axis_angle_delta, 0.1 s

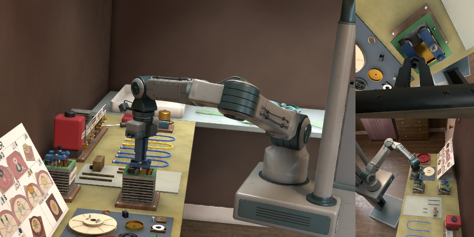R 486 207 981, 0 0 -100, -25 -97 0, 13. Base. Camera -163 1778 1533, 31 -92 -24, -94 -34 8

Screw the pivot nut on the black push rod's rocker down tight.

position: 0.0 0.0 0.1; rotation: 0.00 0.01 -1.00 2.2; gripper: 2.6
base: 0.0 0.0 0.0
